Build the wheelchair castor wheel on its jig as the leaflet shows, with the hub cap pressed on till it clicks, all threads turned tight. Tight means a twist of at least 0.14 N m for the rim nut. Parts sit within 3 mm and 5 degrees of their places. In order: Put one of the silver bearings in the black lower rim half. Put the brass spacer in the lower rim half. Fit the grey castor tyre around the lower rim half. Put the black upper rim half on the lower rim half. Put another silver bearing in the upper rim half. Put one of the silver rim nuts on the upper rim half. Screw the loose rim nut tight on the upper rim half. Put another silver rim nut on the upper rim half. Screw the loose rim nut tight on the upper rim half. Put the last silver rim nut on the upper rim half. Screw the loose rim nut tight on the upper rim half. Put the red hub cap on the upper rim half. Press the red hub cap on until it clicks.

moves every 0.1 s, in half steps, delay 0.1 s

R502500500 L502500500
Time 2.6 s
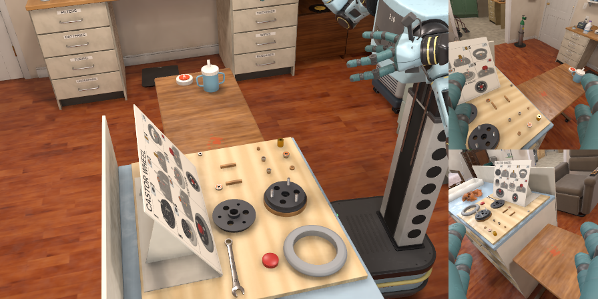C538 R536642663453530417419521554112t519434631i519566631m481566631r481434631e615679696 L570621491416528547546489588112t519566631i519434631m481434631r481566631e639678470

B501503501
B504510502
B508520503
B512530505
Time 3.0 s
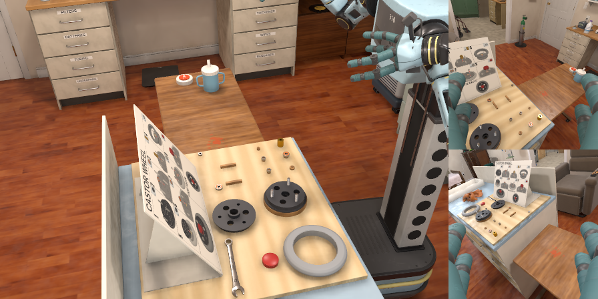C538 R535642661453530417418522554112t519434631i519566631m481566631r481434631e614679694 L570620489416528546545490589112t519566631i519434631m481434631r481566631e639678468

B515540508
B518547509
B520553510
B522557510
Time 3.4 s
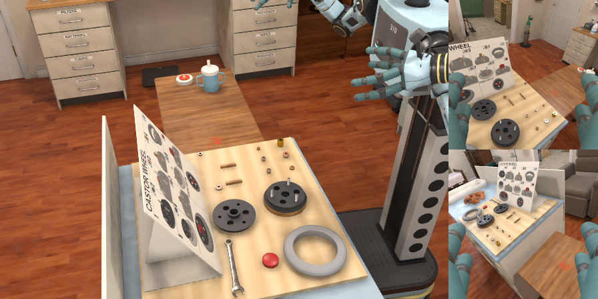C538 R528642638455530416417521552112t519434631i519566631m481566631r481434631e607679677 L567621467415528544543489590112t519566631i519434631m481434631r481566631e637678451

B523560511
R502498498 B523561511
B523561511
B522558511
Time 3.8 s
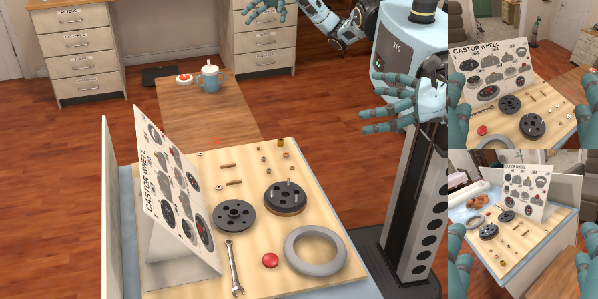C538 R520642606458530414416522549112t519434631i519566631m481566631r481434631e597679648 L564621437413528542540489591112t519566631i519434631m481434631r481566631e635678423

B520554510
B518549509
B516542508
B513533507
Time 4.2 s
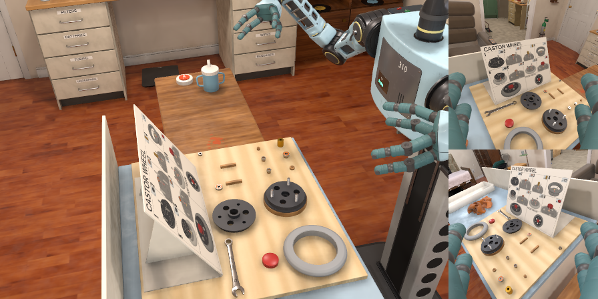C538 R513642578461530413414521547112t519434631i519566631m481566631r481434631e589679622 L562621409412528539537489592112t519566631i519434631m481434631r481566631e633678398

B510524505
B506514502
hold
L503496508
